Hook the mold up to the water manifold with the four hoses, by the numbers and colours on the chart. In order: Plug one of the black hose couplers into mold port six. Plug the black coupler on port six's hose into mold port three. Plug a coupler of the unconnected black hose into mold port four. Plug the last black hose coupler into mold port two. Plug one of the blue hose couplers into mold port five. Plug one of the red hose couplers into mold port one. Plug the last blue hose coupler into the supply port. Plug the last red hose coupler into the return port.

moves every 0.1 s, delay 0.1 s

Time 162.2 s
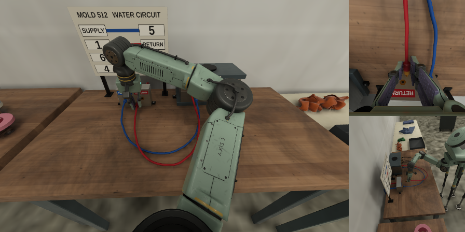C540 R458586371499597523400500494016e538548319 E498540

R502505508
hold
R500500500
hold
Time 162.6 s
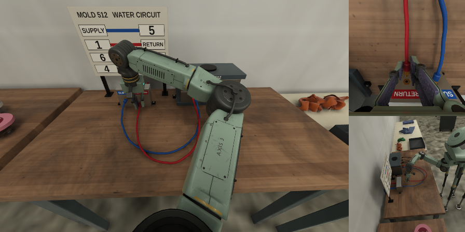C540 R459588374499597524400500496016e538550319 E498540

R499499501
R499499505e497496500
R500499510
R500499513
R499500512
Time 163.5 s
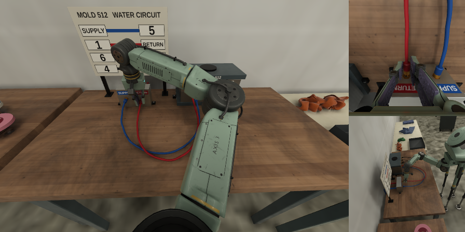C540 R459588380499597524400500496016e535550321 E498540

R499500508500500500500
R499500509
R500500510502500500500
R500501510
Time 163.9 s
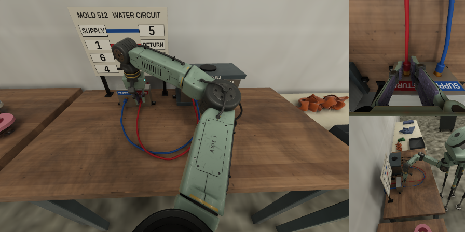C540 R459587383499597523400500496016e533551322 E498540

R500501508
hold
hold
R500500504
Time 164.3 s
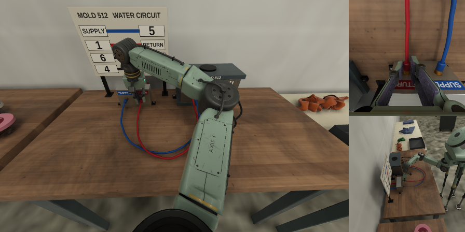C540 R459588384500597523400501496017e532551323 E498540

R500500502
R500500499501500501500
R500500498
R500500497500500500500
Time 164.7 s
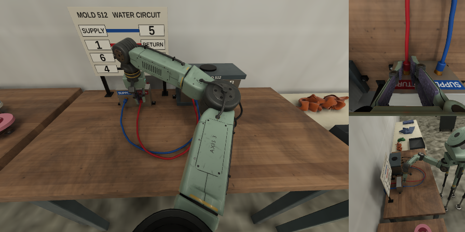C540 R459588383499597524400500496016e533551322 E498540

hold
hold
R500500498499500500519
hold
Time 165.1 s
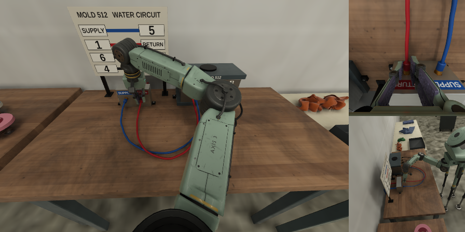C540 R459588383499597525400500496017e533551322 E498540

hold
hold
hold
hold
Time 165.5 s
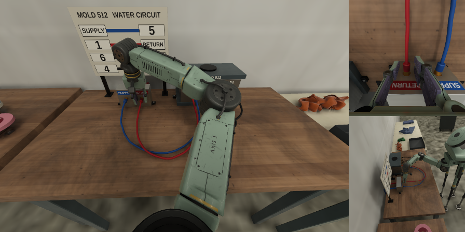C540 R459588383499597524400500496036e533551322 E498540

R500496496
R500490491e502491496
R501481482501500500500e506486492
R501472471503500500500e511482487
R501467462505500500540e514480484
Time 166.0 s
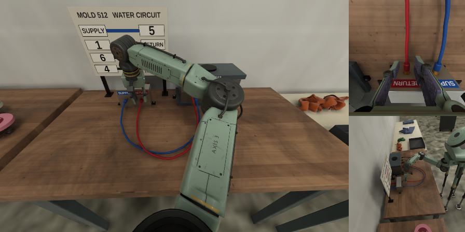C540 R459584379499597524400500496036e535548320 E498540

R501466459506500500540e515479482
R501468458507500500540e515480481
R502469456508500500540e514480480
R502471456507500500540e511487485
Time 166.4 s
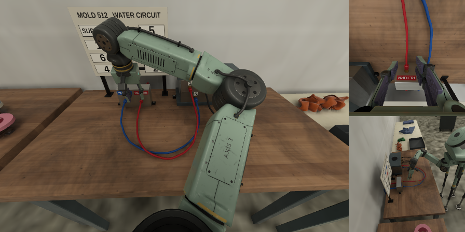C540 R459570363499594533400500496047e541540313 E498540

R501473459506500500540e506497494
R500479467505500500540e503499497
R500486477503500500540
R501492487501500500538
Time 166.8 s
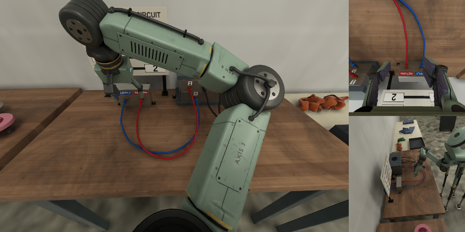C540 R460559347498590543400500496082e544536309 E498540

hold
R500499499
hold
hold
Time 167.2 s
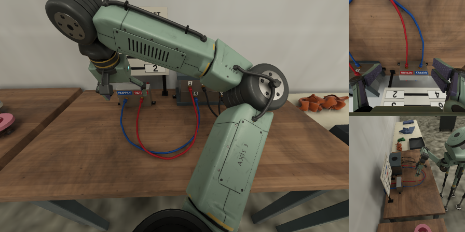C540 R460557343498590544400500496117e545535308 E498540

hold
hold
hold
hold
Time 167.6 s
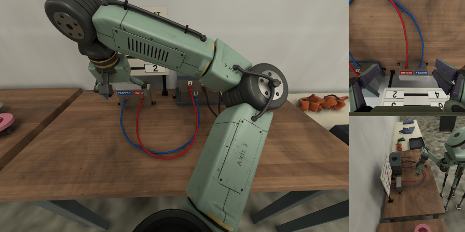C540 R460557343498590543400500496120e544535308 E498540

hold
hold
hold
hold
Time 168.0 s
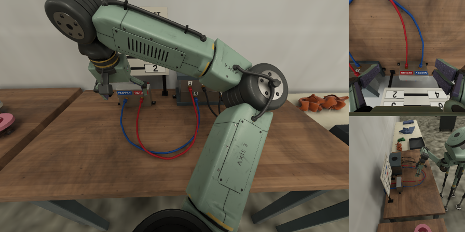C540 R460557343498590543400500496120e544535308 E498540

done
